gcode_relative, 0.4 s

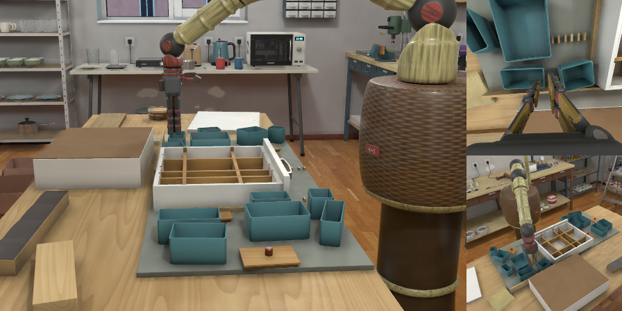R 618 -540 107, 0 0 -100, 36 93 0, 18. Base. Camera 1141 1201 509, -38 -89 -27, -92 39 0

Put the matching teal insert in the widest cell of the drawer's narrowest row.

G91 G1 X-0.5 Y0.4 Z-1.8
